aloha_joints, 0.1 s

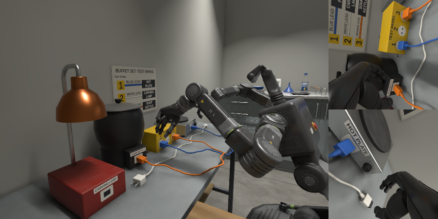R joints 138 10 -97 94 67 -94 55, 613 -17 90, 14 -49 -86, 96 27 0, 42, tips 15 18 124, 24 75 125, 6 75 125, -10 40 66, -22 39 60. L joints 136 103 -73 108 77 -83 -28, 438 605 149, 15 55 -82, -96 29 1, 46, tips 15 -16 125, 24 -77 125, 7 -78 125, -10 -41 66, -21 -39 60. Torso joints 50. Base. Camera -83 1123 379, 69 -70 -17, -72 -70 -2
[2.378, 1.799, -1.275, 1.888, 1.350, -1.456, -0.488, 0.48, 0.015, -0.016, 0.125, 0.024, -0.077, 0.125, 0.007, -0.078, 0.125, -0.010, -0.041, 0.066, -0.021, -0.039, 0.060, 2.413, 0.181, -1.694, 1.648, 1.176, -1.642, 0.969, 0.43, 0.015, 0.018, 0.124, 0.024, 0.075, 0.125, 0.006, 0.075, 0.125, -0.010, 0.040, 0.066, -0.022, 0.039, 0.060, 0.050, 0.000, 0.000, 0.000]

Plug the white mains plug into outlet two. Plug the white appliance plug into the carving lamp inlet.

[2.353, 1.823, -1.333, 1.855, 1.208, -1.413, -0.396, 0.49, 0.015, -0.016, 0.125, 0.024, -0.077, 0.126, 0.007, -0.078, 0.125, -0.010, -0.041, 0.066, -0.021, -0.039, 0.060, 2.411, 0.180, -1.696, 1.647, 1.175, -1.641, 0.969, 0.43, 0.015, 0.019, 0.124, 0.024, 0.075, 0.125, 0.006, 0.075, 0.125, -0.010, 0.040, 0.067, -0.021, 0.039, 0.060, 0.051, 0.000, 0.000, 0.000]
